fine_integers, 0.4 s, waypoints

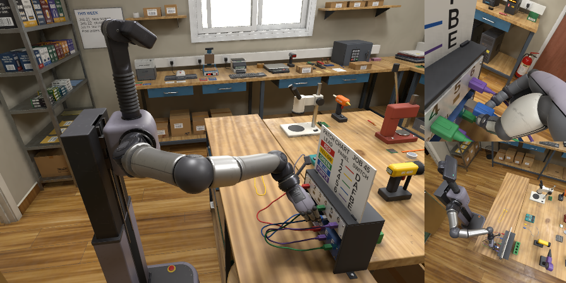R 597 -335 167, 52 -3 -85, -3 -100 2, 3, tips 14 28 104, 14 50 106, 6 38 52, -9 36 47. Base. Camera 251 -867 737, 8 88 -47, 99 -11 -4
59671,-33502,16668,29937,-278,8497,334,1363,2800,10432,1390,4973,10560,553,3817,5239,-881,3622,4685,0,0,0

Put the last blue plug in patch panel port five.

61036,-33368,16786,29736,-655,7808,0,1435,3753,10135,1512,4026,10240,549,3767,5281,-878,3547,4747,3,-3,-1
